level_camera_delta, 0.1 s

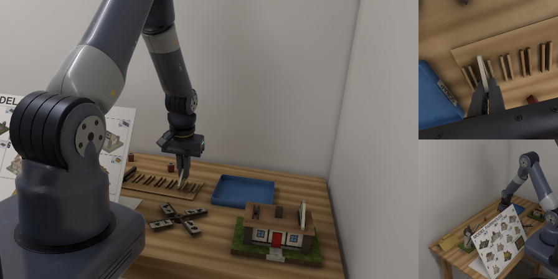R -47 432 979, 5 98 18, -97 1 26, 6. Base. Camera 1305, 2 32 95, 100 -6 0

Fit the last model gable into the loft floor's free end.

R522485470499499501494 B500500500
